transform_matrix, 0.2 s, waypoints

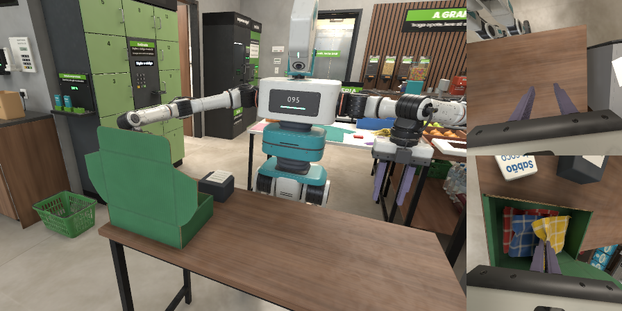R 584 -367 110, 12 44 -89, -1 90 44, 4. L 427 352 192, 0 0 -100, -2 100 0, 50. Base. Camera 1186 205 558, -85 -38 -36, -42 91 2
right matrix: -0.993 -0.014 0.117 0.584 0.039 0.897 0.440 -0.367 -0.111 0.441 -0.890 0.110; gripper: 0.004
left matrix: -1.000 -0.023 0.004 0.427 -0.023 1.000 -0.002 0.352 -0.004 -0.002 -1.000 0.192; gripper: 0.050
base: 0.000 0.000 0.000

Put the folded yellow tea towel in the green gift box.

right matrix: -0.992 -0.019 0.127 0.583 0.036 0.910 0.414 -0.378 -0.123 0.415 -0.902 0.100; gripper: 0.000
left matrix: -1.000 -0.023 0.004 0.427 -0.023 1.000 -0.001 0.352 -0.004 -0.001 -1.000 0.192
